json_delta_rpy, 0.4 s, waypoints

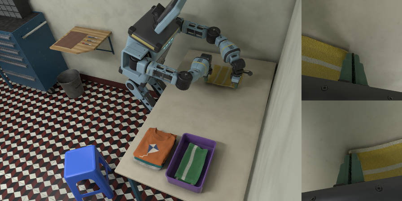R 410 99 811, 0 6 -100, -2 100 6, 2. L 636 107 811, 2 6 -100, 3 -100 -6, 3. Base. Camera 926 -1304 2118, -43 56 -70, 86 50 -13

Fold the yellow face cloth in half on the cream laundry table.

{"right": {"position": {"x": -18.1, "y": -30.8, "z": 0.3}, "rotation": {"roll": -0.8, "pitch": -0.1, "yaw": 0.0}, "grip": 0.00}, "left": {"position": {"x": -19.8, "y": -30.3, "z": 0.3}, "rotation": {"roll": -0.6, "pitch": -0.4, "yaw": 0.1}, "grip": 0.00}}
